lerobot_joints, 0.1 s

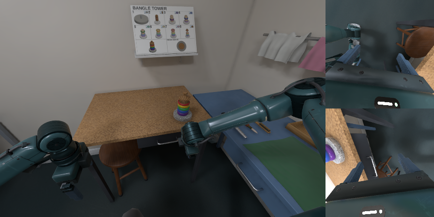R joints 98 41 -125 116 -130 68 2, 469 -214 820, 44 -19 -88, -89 1 -45, 98. L joints 49 48 -54 121 69 -107 152, 376 204 865, -1 2 -100, 100 0 -1, 105. Torso joints 358. Base. Head -12 35. Camera 116 -19 1303, 80 -17 -57, -21 -98 0
{"right_j1.pos": 97.5, "right_j2.pos": 41.4, "right_j3.pos": -125.4, "right_j4.pos": 116.4, "right_j5.pos": -129.8, "right_j6.pos": 68.0, "right_j7.pos": 2.5, "right_grip.pos": 89, "left_j1.pos": 49.2, "left_j2.pos": 48.0, "left_j3.pos": -54.1, "left_j4.pos": 121.3, "left_j5.pos": 68.6, "left_j6.pos": -106.7, "left_j7.pos": 151.8, "left_grip.pos": 96, "t1.pos": 357.9, "forward.pos": 0.0, "left.pos": 0.0, "turn_left.pos": 0.0, "pan.pos": -11.9, "tilt.pos": 34.9}

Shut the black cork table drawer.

{"right_j1.pos": 101.0, "right_j2.pos": 46.8, "right_j3.pos": -125.5, "right_j4.pos": 119.1, "right_j5.pos": -123.3, "right_j6.pos": 66.9, "right_j7.pos": -4.3, "right_grip.pos": 97, "left_j1.pos": 49.2, "left_j2.pos": 48.0, "left_j3.pos": -54.0, "left_j4.pos": 121.3, "left_j5.pos": 68.6, "left_j6.pos": -106.7, "left_j7.pos": 151.8, "left_grip.pos": 98, "t1.pos": 358.1, "forward.pos": 0.2, "left.pos": -0.1, "turn_left.pos": 0.0, "pan.pos": -11.9, "tilt.pos": 35.0}
